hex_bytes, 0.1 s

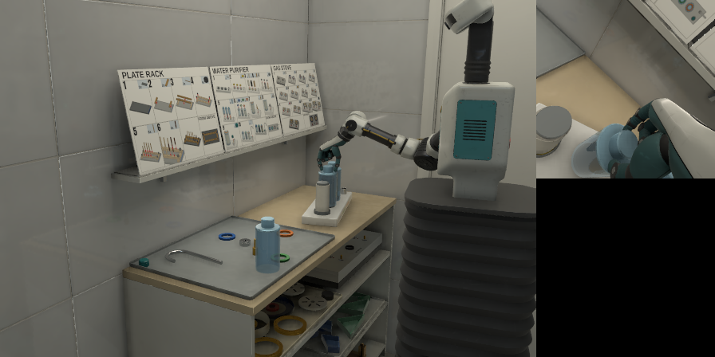R 247 453 2052, 1 100 1, -91 1 41, 27, tips 17 19 124, 15 76 126, 7 45 63, -10 43 56, -22 41 51. Base. Camera 654, 0 24 97, 100 0 0

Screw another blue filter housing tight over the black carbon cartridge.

8048047FF8187F45F0BD0800800800800800800800800800800800800800800800800800800
